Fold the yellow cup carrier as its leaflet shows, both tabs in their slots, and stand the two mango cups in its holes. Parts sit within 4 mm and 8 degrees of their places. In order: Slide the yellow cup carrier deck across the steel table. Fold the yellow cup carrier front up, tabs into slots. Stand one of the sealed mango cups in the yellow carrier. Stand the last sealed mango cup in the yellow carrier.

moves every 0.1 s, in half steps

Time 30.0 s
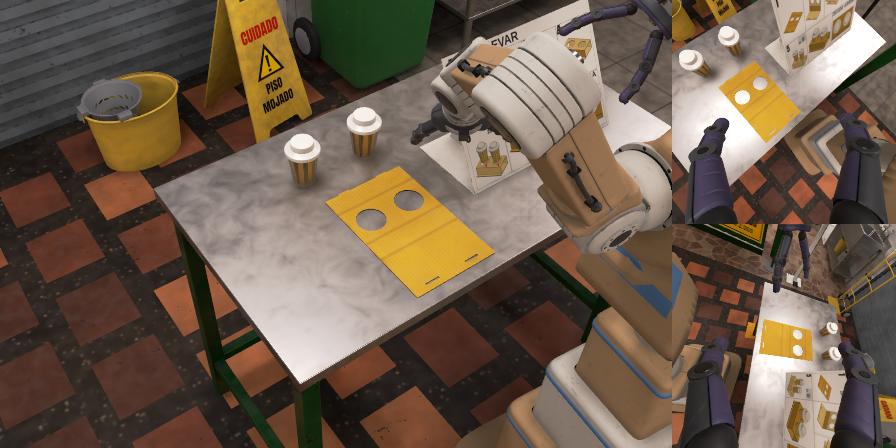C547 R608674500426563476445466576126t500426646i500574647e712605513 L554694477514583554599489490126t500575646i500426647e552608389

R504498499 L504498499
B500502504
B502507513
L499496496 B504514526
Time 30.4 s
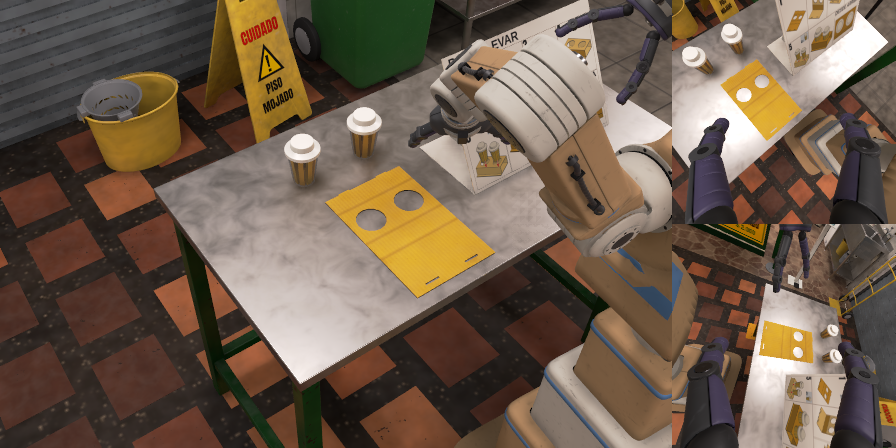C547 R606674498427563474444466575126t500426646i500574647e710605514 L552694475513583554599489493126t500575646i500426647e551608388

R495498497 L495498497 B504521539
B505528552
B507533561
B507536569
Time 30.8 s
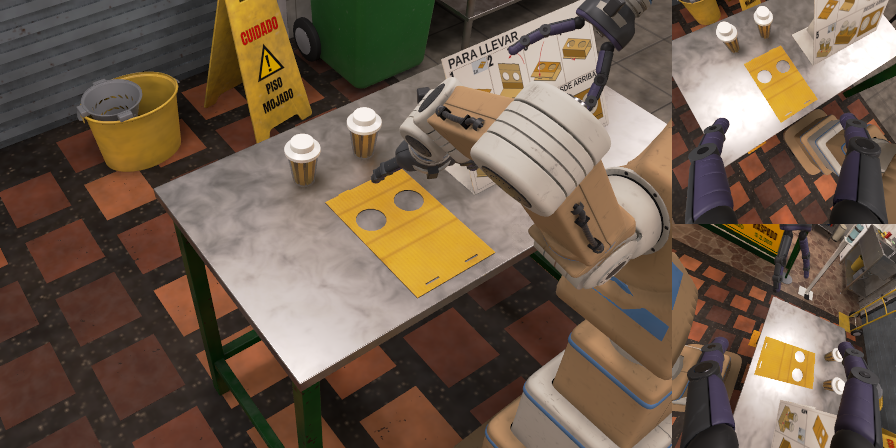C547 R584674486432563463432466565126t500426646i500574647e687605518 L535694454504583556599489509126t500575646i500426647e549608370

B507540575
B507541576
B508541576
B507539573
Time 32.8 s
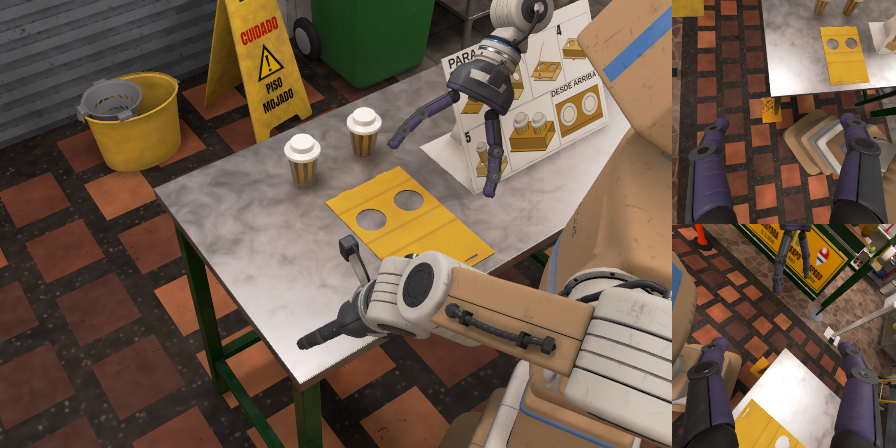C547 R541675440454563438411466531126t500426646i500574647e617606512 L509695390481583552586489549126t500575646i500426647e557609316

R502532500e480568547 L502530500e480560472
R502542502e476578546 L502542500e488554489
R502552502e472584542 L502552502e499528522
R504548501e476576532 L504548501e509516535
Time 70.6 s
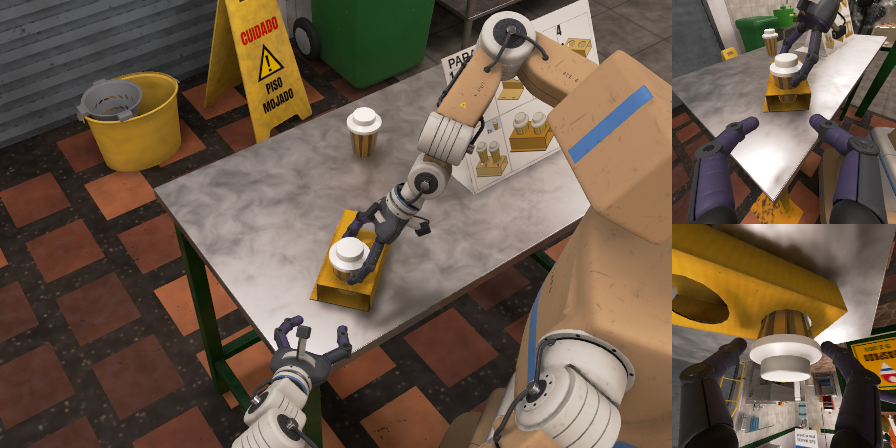C547 R510761473443582494508499400087t500448646i500552647e576678517 L496758431525534591596502473060t500538646i500462646e518741331

hold
R508490501e501488496
R514480502t500499500i500501500e506482499
R525466505
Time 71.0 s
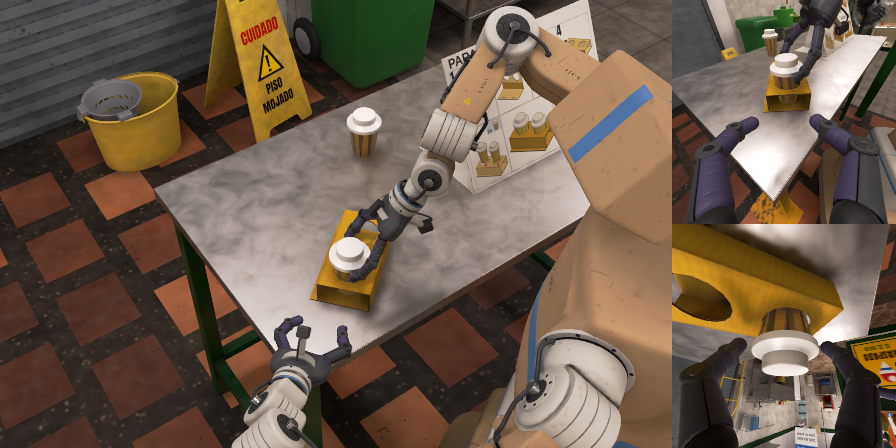C547 R511759473443582495508499400088t500447646i500552647e577675517 L496758431525534591596502473060t500538646i500462646e518741331

R531454508500502498500
R535440521500504498500t500499500
R538432539500508498500
R535432562499514496500
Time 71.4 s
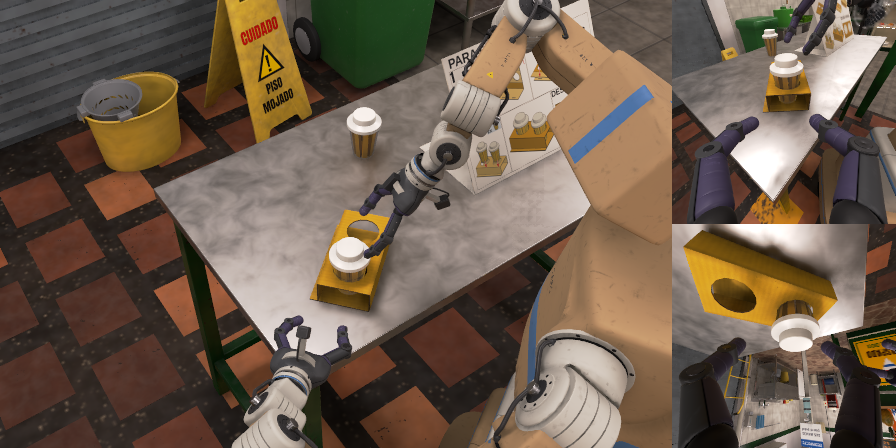C547 R518747479444583497504498400089t500447646i500552647e584667522 L496758431525534591596502473060t500538646i500462646e518741331

R530438583499518494500e560464536
R524446602499522494500e564472542
R520456612499524492500e560486542
R516470619499526492500e552498537
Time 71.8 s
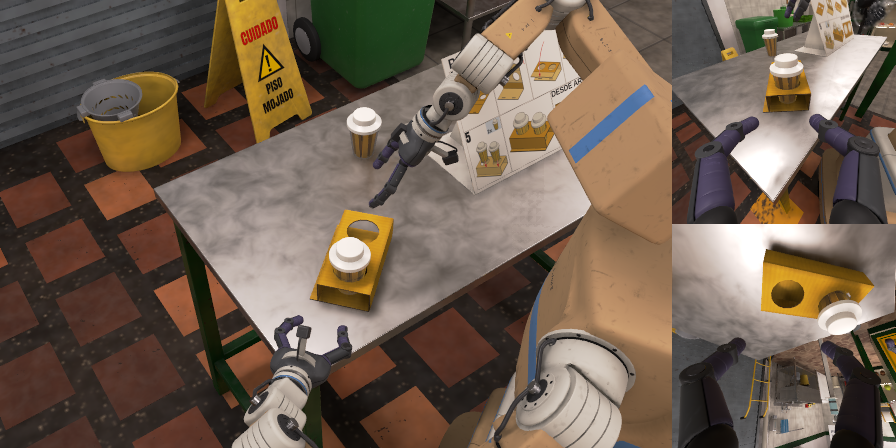C547 R523737501448585504487497401089t500446646i500553647e597662531 L496758431525534591596502473060t500538646i500462646e518741331

R514482619499526492500e543506532
R510492620499526494500e532512528
R508502618499528494500e521514521
R506510620499528492500
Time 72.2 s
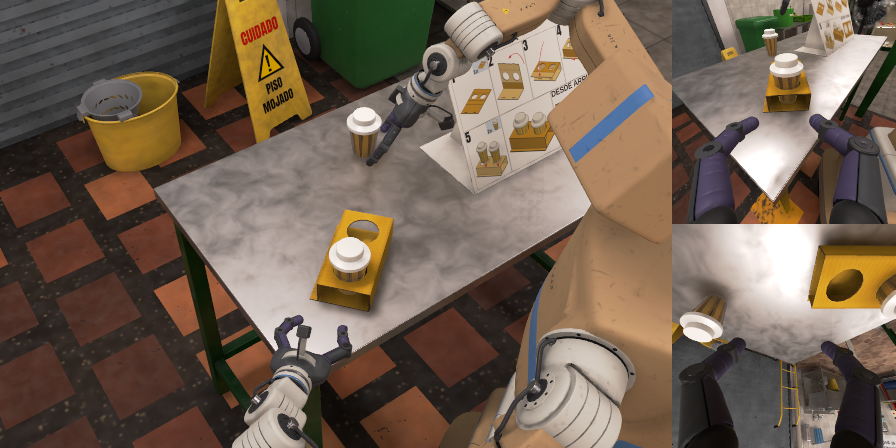C547 R524736527454588513468497405089t500446646i500553647e606663537 L496758431524534591596502473060t500538646i500462646e518741331

R504514619499528492500
R502520619501530492500
R502522615501530494500
R501522607501528494500
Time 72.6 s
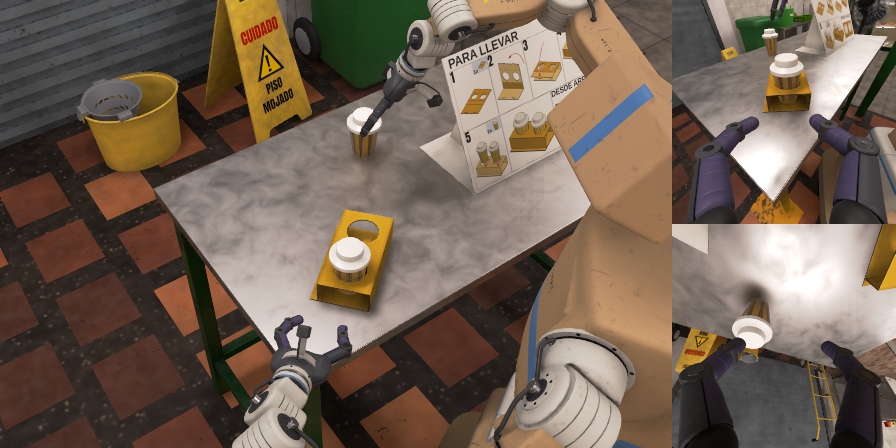C547 R525741553463591520449498414089t500446646i500553647e605668539 L496758431524535591596502473060t500538646i500462646e518741331

R501520593501524494500
R501514568501518496500
R500508544502512500500
R500504518
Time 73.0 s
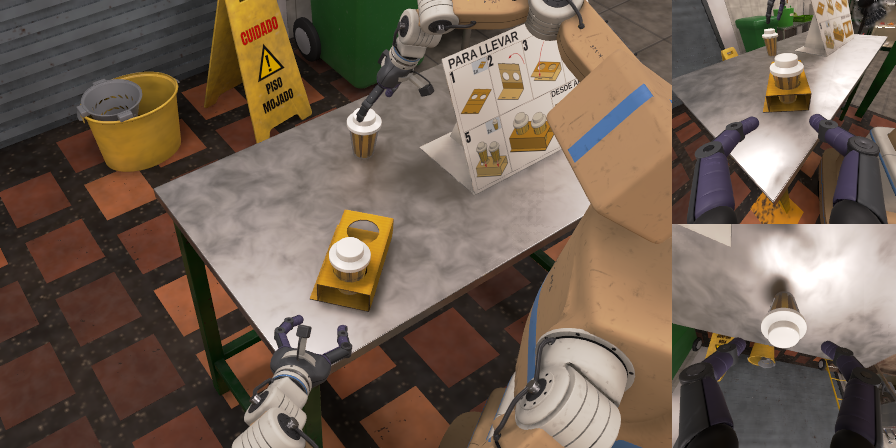C547 R525744566468592524439500421089t500446646i500553647e600672539 L496758431524535591596502473060t500538646i500462646e518741331

hold
R502498500
R502496500500500500500
hold
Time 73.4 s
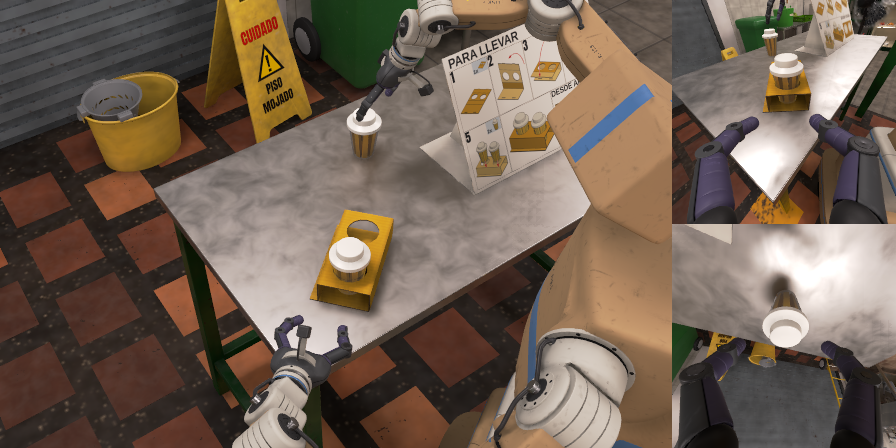C547 R524744567468592524439500421089t500446646i500553647e600672539 L496758431525535591596502473060t500538646i500462646e518741331

hold
hold
R502498498
R501498496
R501498496
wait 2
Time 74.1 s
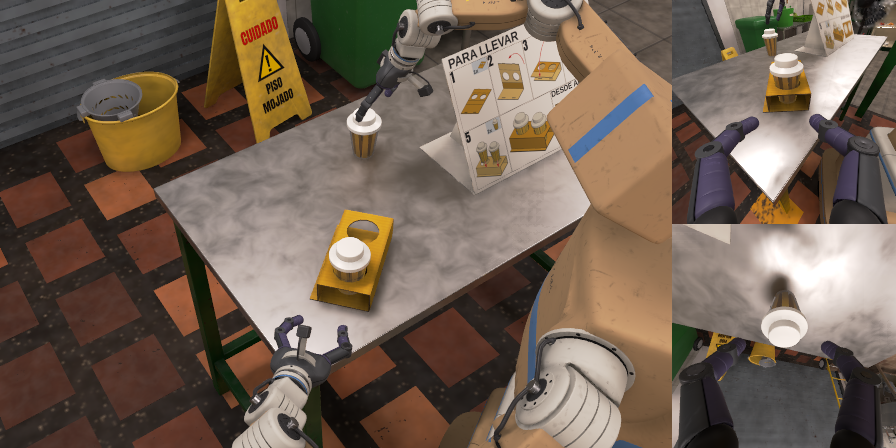C547 R524745566468592524439500421089t500446646i500553647e599672538 L496758431525534591596502473060t500538646i500462646e518741331

R500512500e487502494
R496526503500502500500t500504500i500496500e483512494
R491542507t500505500i500495500
R487558512t500503500i500497500
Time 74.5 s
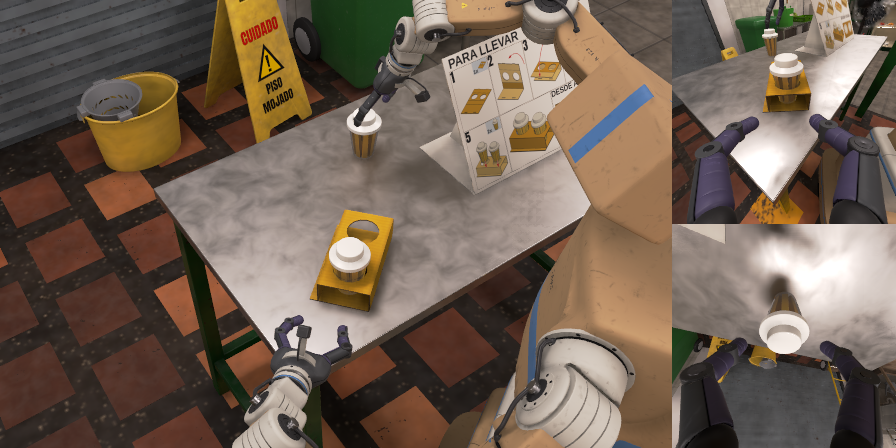C547 R523750567469592524438500421084t500449646i500550647e597675538 L496758431525534591596502473060t500538646i500462646e518741331

R487558512500500500500t500503500i500495500
R489548510t500500501i500500499
R491530507t500502500i500494500
R497516505t500499500i500502500
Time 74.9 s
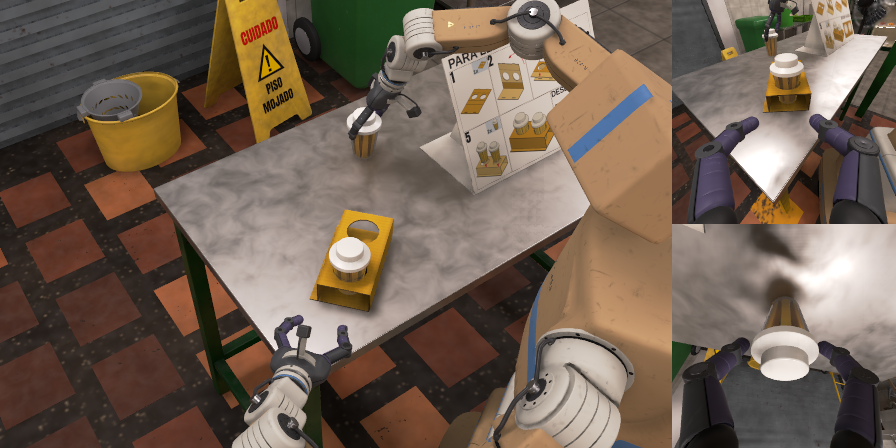C547 R520761570469592524438500421079t500451646i500547646e593682537 L496758431525535591596502473060t500538646i500462646e518741331

R500506500
hold
hold
Rt500506500i500494500
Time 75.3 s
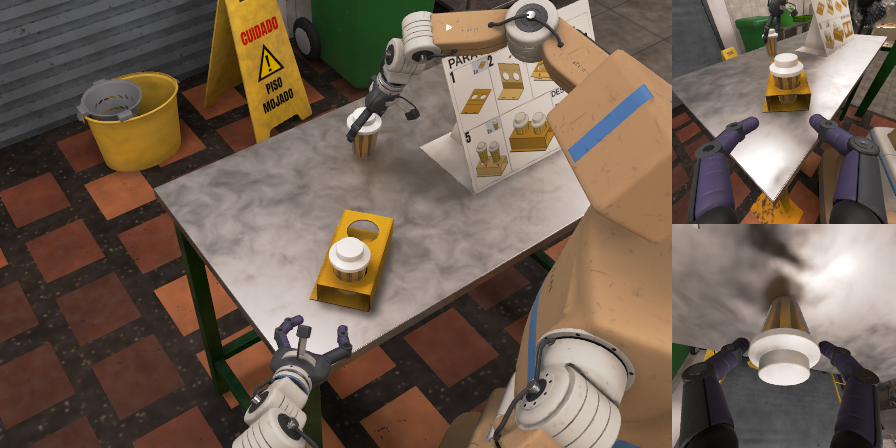C547 R519762570469592524439500421081t500451646i500549647e592683537 L496758431525535591596502473060t500538646i500462646e518741331

Rt500512500i500488500
Ri500488500
Rt500508500i500495500
Rt500501500i500496500
Rt500505499i500489499
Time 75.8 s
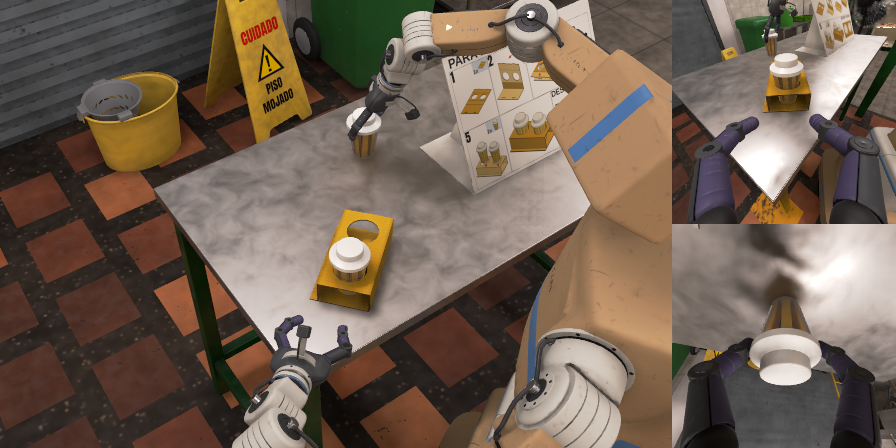C547 R519762570469592524438500421066t500459646i500542647e593683537 L496758431525534591596502473060t500538646i500462646e518741331

Rt500509498i500482497
Rt500511498i500482497
Rt500512498i500481497
Rt500512499
hold
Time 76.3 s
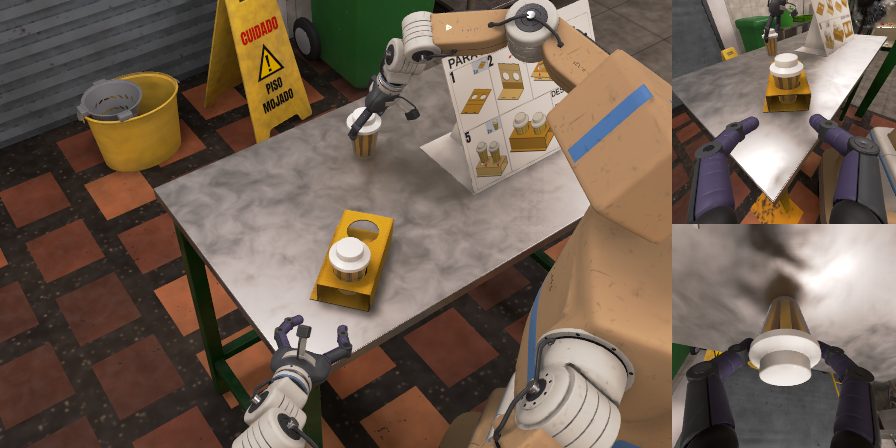C547 R519762570469592524438500421063t500460646i500540646e592683537 L496758431525534591596502473060t500538646i500462646e518741331

hold
hold
R504496499
R504494499
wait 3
R504490497
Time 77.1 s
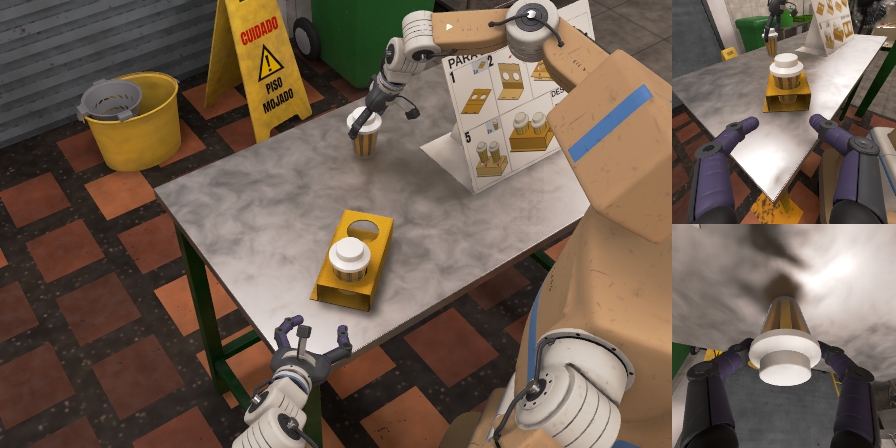C547 R519762570469592524438500421063t500460646i500540646e593682537 L496758431525535591596502473060t500538646i500462646e518741331

R503480495500498500500
R502468486500492500500
R502456471500484500500
R501448451500474500500
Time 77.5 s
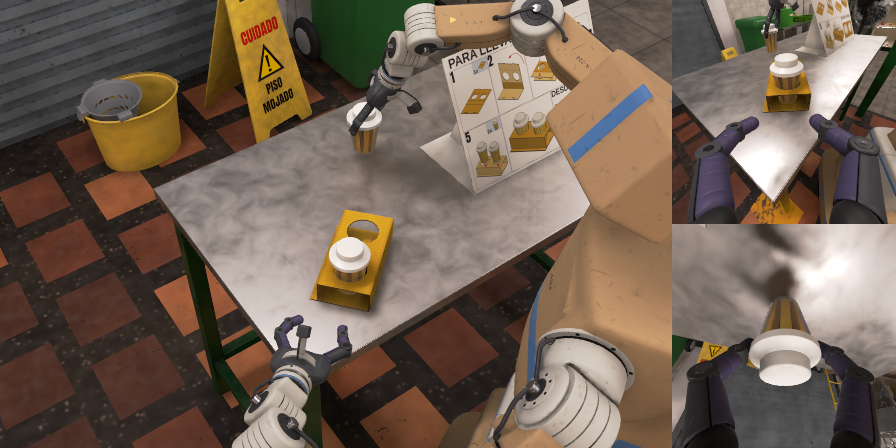C547 R519756567467592522443500418063t500460646i500540646e595679538 L496758431525534591596502473060t500538646i500462646e518741331

R501444435500464500500
R500446423500456500500
R498456415500452500500
R498472409498450500500
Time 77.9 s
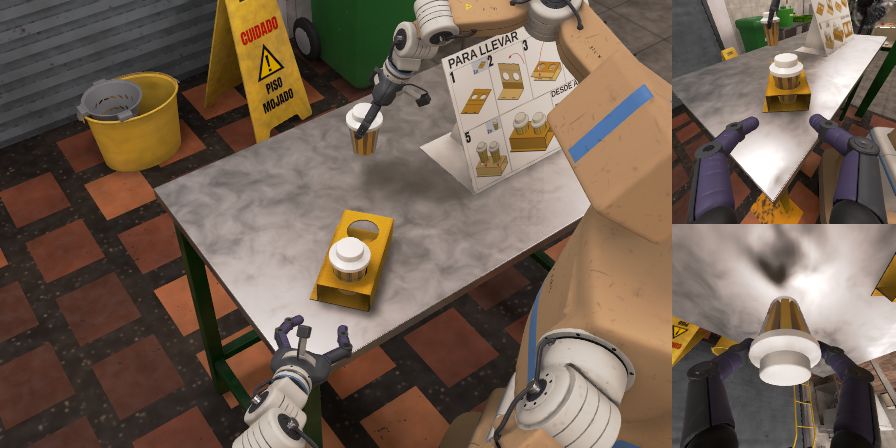C547 R519747554463592514466500406063t500460646i500540646e600672538 L496758431525534591596502473060t500538646i500462646e518741331

R499484405498448500500
R499490401500444500500
R499494401500444500500
R497496402498444498500
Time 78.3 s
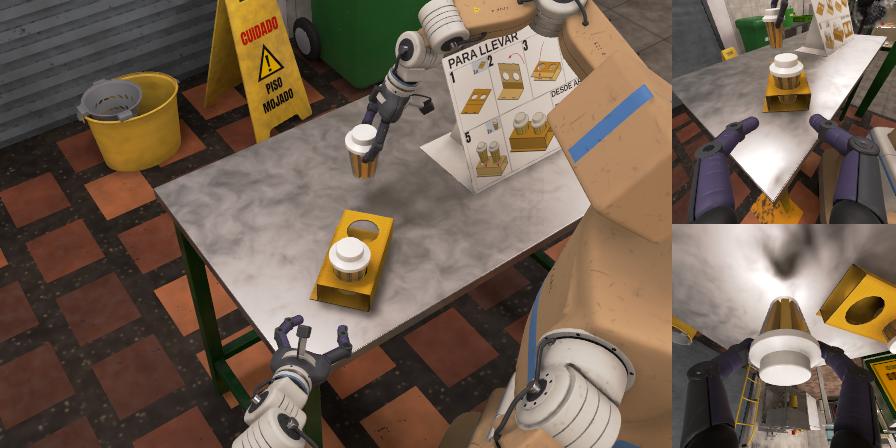C547 R518744531460592497510501400063t500460646i500540646e600670538 L496758431525534591596502473060t500538646i500462646e518741331

R497498404498446498500e477492481
R497496406498446500500e475490477
R498496409498448500500
R499496417498452500500
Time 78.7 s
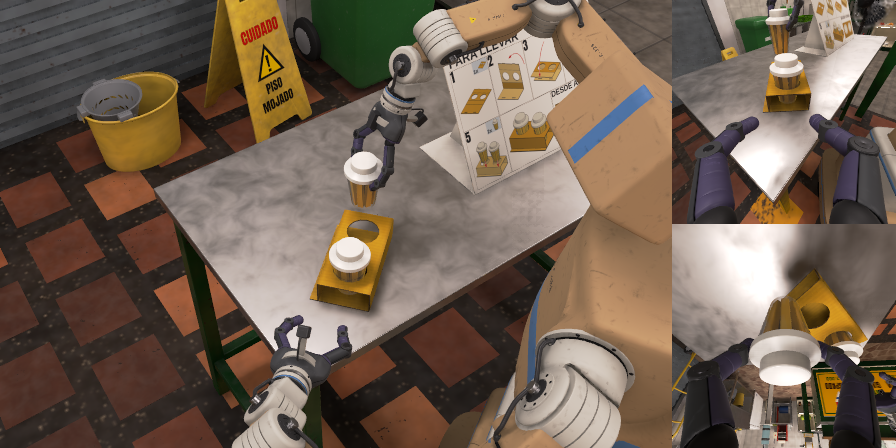C547 R517744510465592481547500412063t500460646i500540646e596668533 L496758431525534591596502473060t500538646i500462646e518741331

R500498427500460500500
R501498445500470500500
R501496465498480500500
R502496484498490500500
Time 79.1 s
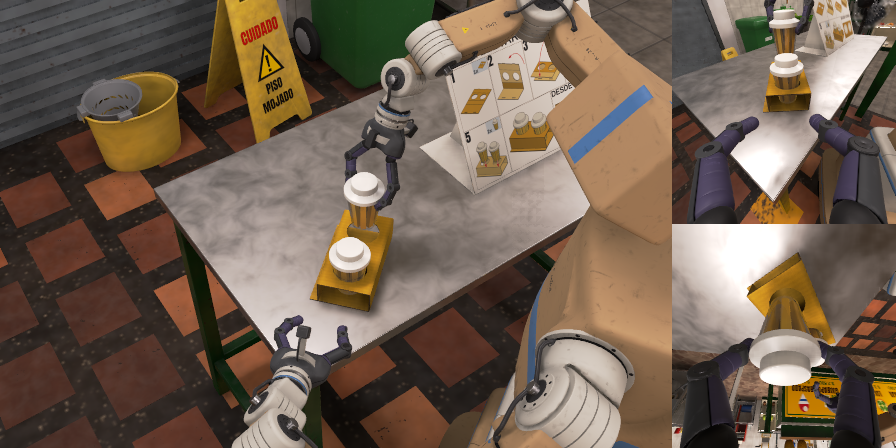C547 R517744498471592474567500425063t500460646i500540646e591667530 L496758431525534591596502473060t500538646i500462646e518741331

hold
hold
hold
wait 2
R503498504
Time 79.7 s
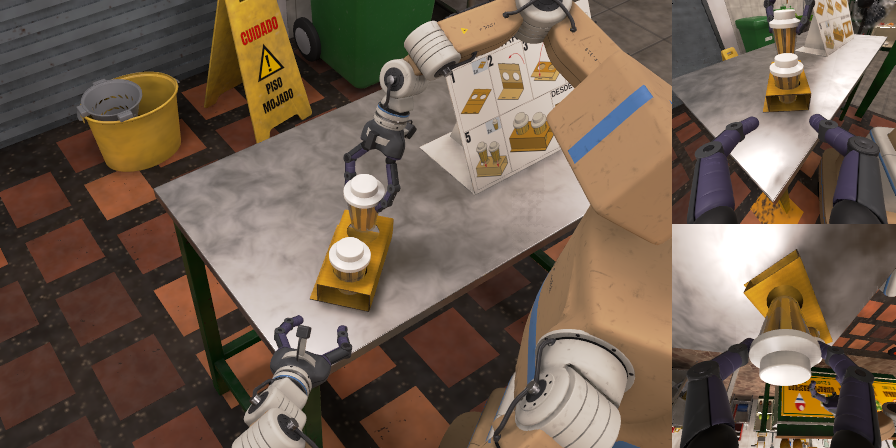C547 R516744497471592473568499426063t500460646i500540646e591667529 L496758431525534591596502473060t500538646i500462646e518741331

hold
hold
R502496500500500502500
hold
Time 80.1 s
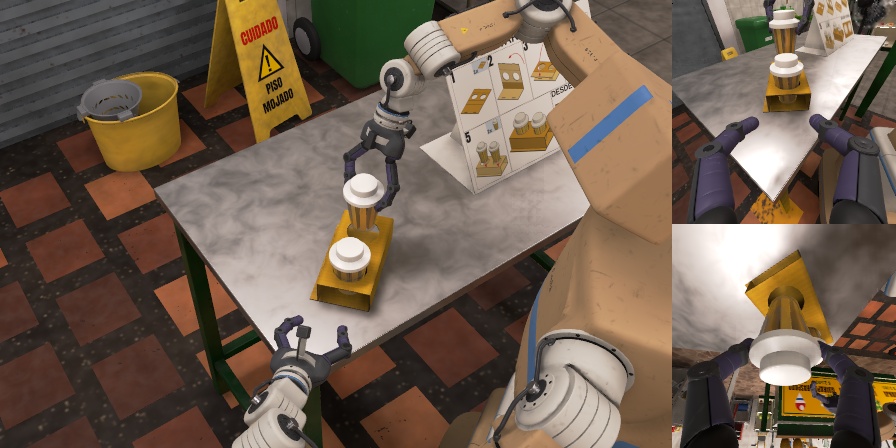C547 R516744497471592473568500426063t500460646i500540646e591667529 L496758431525534591596502473060t500538646i500462646e518741331

R504498499
R504504499
R502510500498500500500
R502522500496500501500
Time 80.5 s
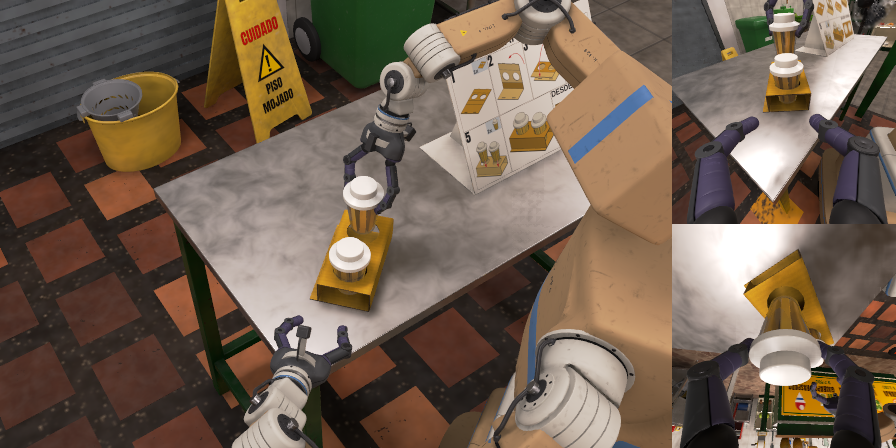C547 R516746497471592472568499426063t500460646i500540646e591668530 L496758431525534591596502473060t500538646i500462646e518741331

R502530500496500501500
R502538500
R502538502
R504536501
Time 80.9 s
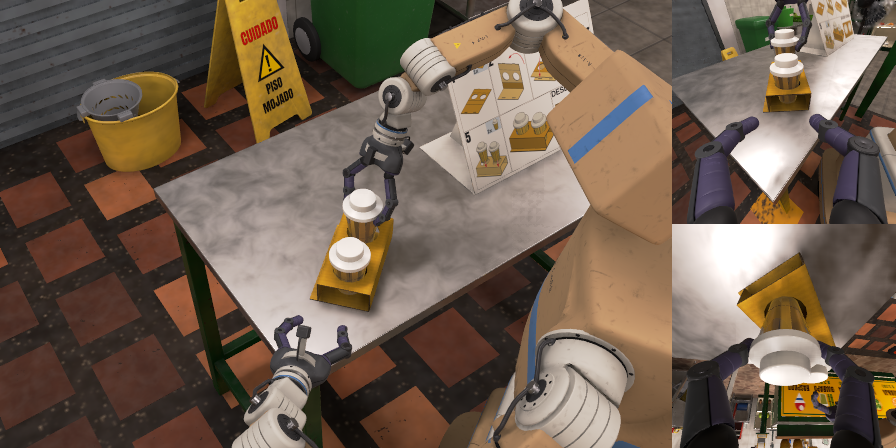C547 R516755497471591471568498427063t500460646i500540646e589674531 L496758431525534591596502473060t500538646i500462646e518741331

R504532499
R504528499
R502520500
R502512502
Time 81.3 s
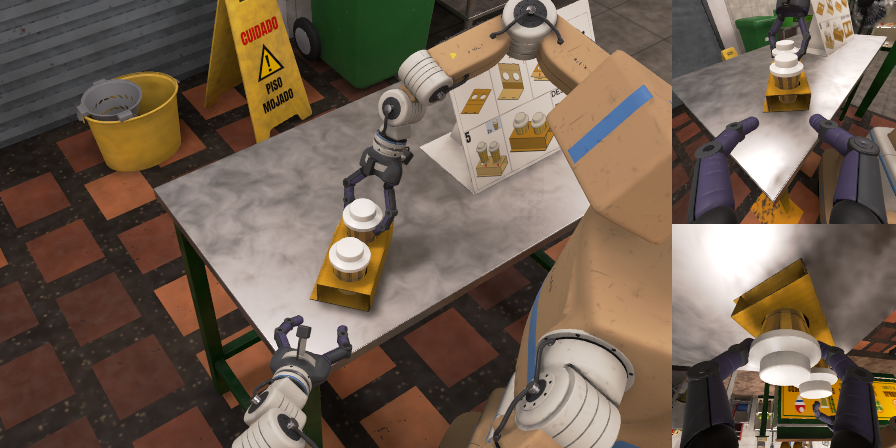C547 R516761497471591471568498427063t500460646i500540646e588677532 L496758431525534591596502473060t500538646i500462646e518741331

R502506500
hold
R504498499
hold
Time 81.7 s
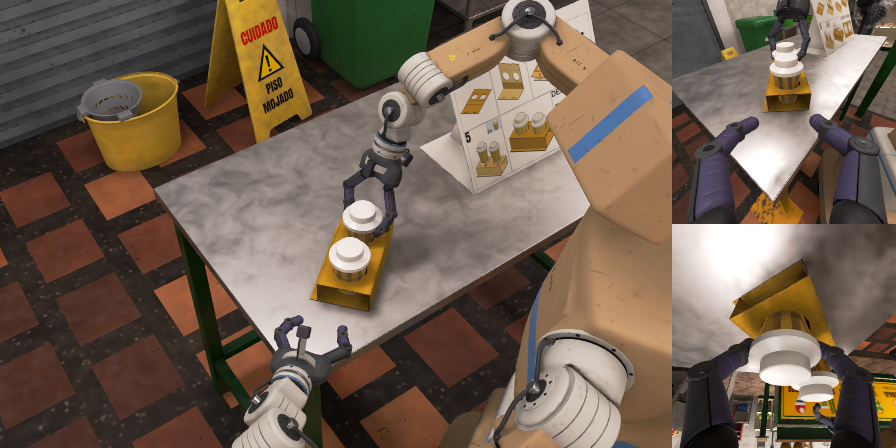C547 R516762497471591471568498427063t500460646i500540646e588678532 L496758431525534591596502473060t500538646i500462646e518741331

hold
Rt500508499i500486498
Rt500503500i500495500
Rt500499500i500501500
Rt500497500i500503500
Rt500495500i500504500
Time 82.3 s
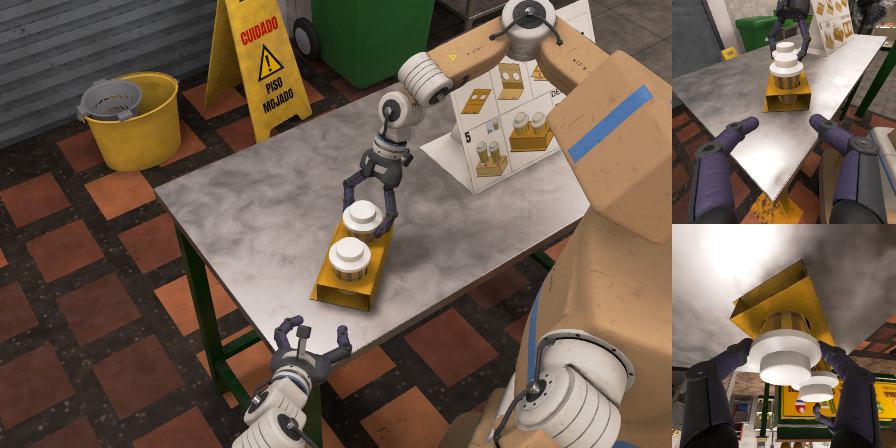C547 R516762497471591471568498426069t500457646i500543647e588678532 L496758431525534591596502473060t500538646i500462646e518741331

Rt500488500i500511500
Rt500490500
Rt500494500i500506500
Rt500499500
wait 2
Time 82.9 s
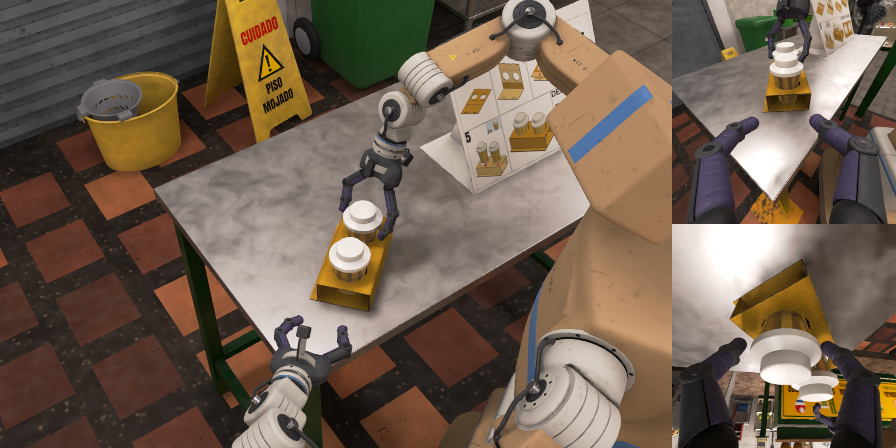C547 R516762497471591471568498426088t500448646i500552647e588678532 L496758431525534591596502473060t500538646i500462646e518741331

R506488503
R509478507
R514460512e514474502
R518444516e523466505
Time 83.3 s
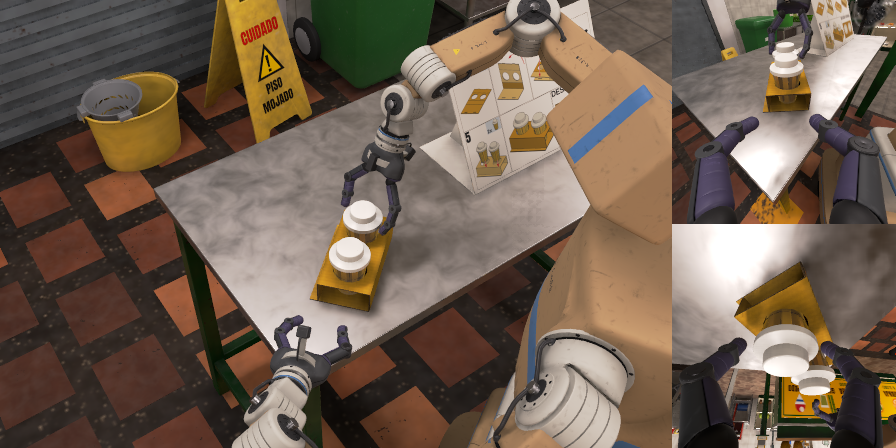C547 R517757499470591471568499426087t500448646i500552647e590675533 L496758431525534591596502473060t500538646i500462646e518741331

R525428521e529462506
R525416523e533458504
R525414521e530456498
R521420517e525460494
